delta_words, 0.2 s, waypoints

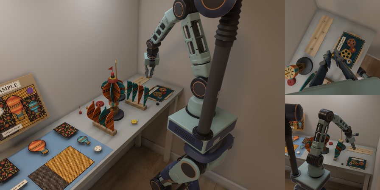R 64 641 1328, -5 93 37, 99 1 12, 14. Base. Camera 794, 2 52 85, 100 -3 0

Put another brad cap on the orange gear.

R right 43 down 24 away 19 tipaway 3 ccw 2 close 14 B500500500
